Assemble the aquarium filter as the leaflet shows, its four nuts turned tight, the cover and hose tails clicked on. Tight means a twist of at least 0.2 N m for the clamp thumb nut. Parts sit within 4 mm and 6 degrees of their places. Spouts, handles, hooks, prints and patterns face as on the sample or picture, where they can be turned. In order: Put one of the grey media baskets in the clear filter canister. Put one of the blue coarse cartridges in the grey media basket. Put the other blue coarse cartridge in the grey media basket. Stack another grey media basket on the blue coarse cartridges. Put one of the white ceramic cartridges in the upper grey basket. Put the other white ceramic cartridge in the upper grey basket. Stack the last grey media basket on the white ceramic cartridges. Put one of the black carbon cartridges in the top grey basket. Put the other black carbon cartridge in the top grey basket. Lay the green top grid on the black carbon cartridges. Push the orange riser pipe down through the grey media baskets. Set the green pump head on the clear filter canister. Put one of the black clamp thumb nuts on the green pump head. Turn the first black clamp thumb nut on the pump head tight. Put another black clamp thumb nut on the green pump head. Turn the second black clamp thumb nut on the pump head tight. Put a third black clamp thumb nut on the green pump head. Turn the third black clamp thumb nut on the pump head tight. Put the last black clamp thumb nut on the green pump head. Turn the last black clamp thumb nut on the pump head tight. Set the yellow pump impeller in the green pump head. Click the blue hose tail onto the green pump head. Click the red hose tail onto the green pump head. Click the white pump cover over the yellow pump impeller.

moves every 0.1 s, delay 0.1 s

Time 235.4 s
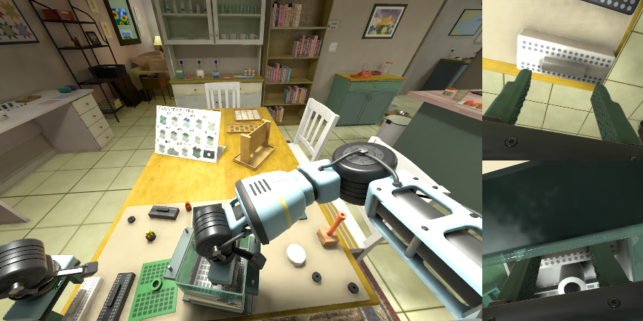C539 R497630287519598497485500401049e558553307 L389636276482598499509500400064e355552220

L501518501
L500515500
L501509499e500500504
Le500498503
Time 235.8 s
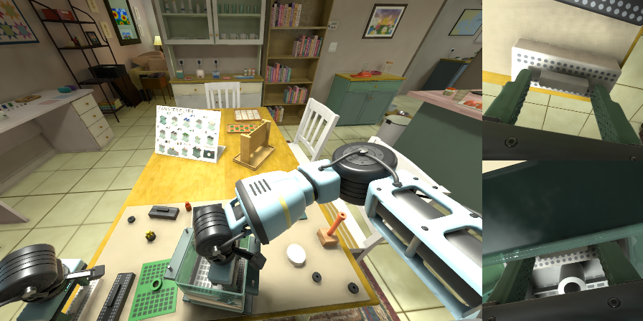C539 R497630287519598497485500401062e558553307 L389644276482598498509500400064e355554223

L500499501
L500499500500500499460
L500500500500500500460
L500500500500500500460
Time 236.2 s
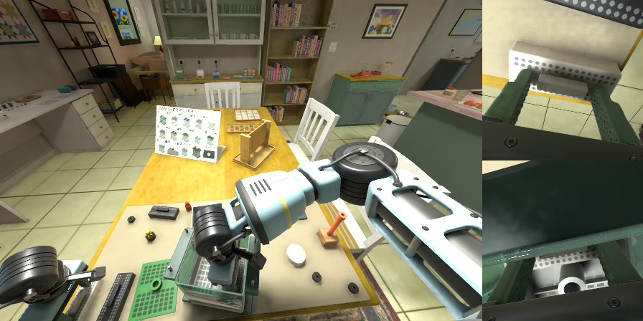C539 R497629287519598497485500401062e558553307 L389644276482598499509500400064e355553223

L500500500500500500490
L500500500500500500490
L500500500500500500490
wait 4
R500491500 L500489500
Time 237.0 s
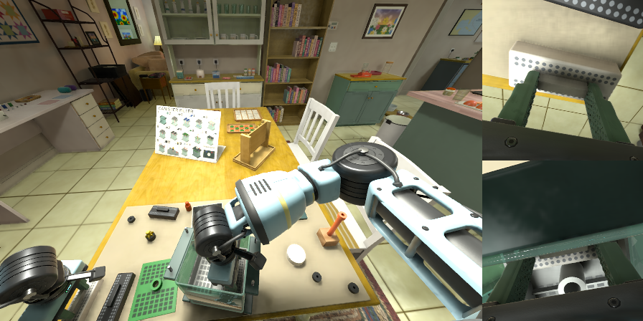C539 R497629287519598497485500401062e558553307 L389644276482598499509500400049e355553223

R500479500e502485501 L502476500
R500464500e504475501 L511461502501501500500
R501451499 L520450504500502500500
R504442500 L530448506500503500500
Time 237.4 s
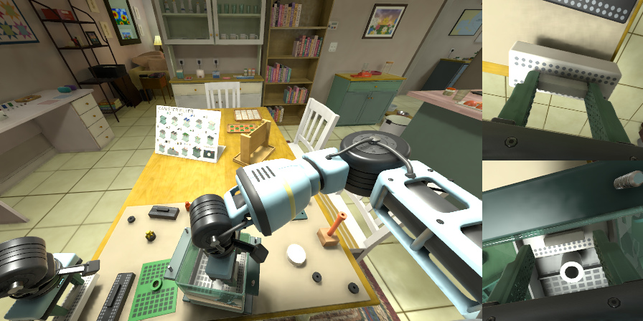C539 R497618287519598497485500401062e559547307 L392631276482598500507501400049e355551221

R510440503500501500500 L539451508500504500500
R529453511500504501500 L546455509500504500500e507488540
R549469519500507502478 L550458510499504500500e512483551
R560484524500510504500 L553462510499505500500e517481555
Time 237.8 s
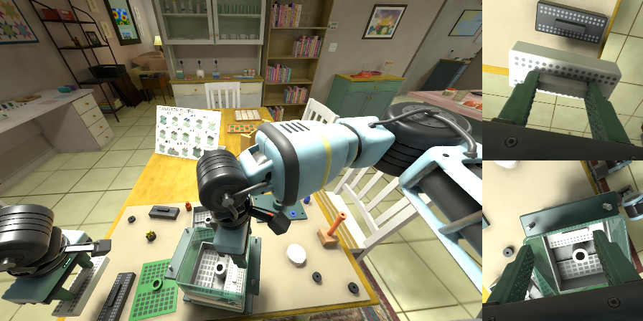C539 R505595291518598497481500402062e568534306 L410611279482598501502501400049e357547231

R563493525501512504500 L555465510500505500500e526481559
R562499524502513504500 L556468511500505500500e532478559
R562503524502514504500 L557471511500505500500e539476558
R562505525501514504500 L559473511500505500500e545478554
